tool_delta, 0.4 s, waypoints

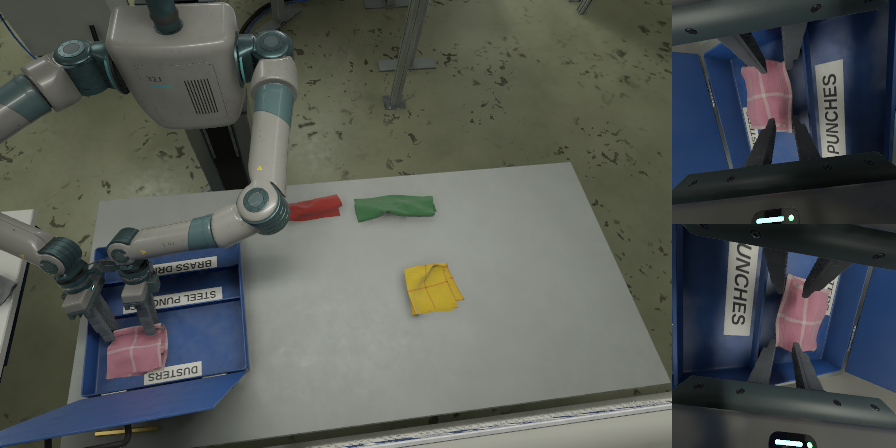R -556 1123 240, 18 86 -47, 16 -50 -85, 30. L -453 1123 258, 1 86 -51, -15 50 85, 30. Base. Camera 2045, 3 89 45, 100 -4 0

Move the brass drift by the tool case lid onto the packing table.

R505502451506500500500 L504497450494501499500 B500500500
